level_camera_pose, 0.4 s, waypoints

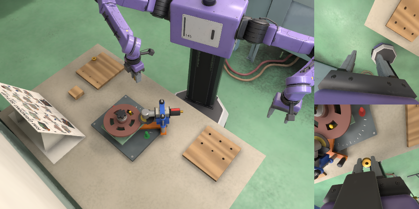R -140 957 822, -1 100 1, -59 -1 81, 27. L 468 943 574, 0 100 0, -91 0 42, 59. Base. Camera 1965, -3 82 57, 100 4 0
R465739456499600501441499581027 L617736393500600500409500542059 B500500500

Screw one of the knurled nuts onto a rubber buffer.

R486729432500600500409500542000 L617736394500600500409500542059
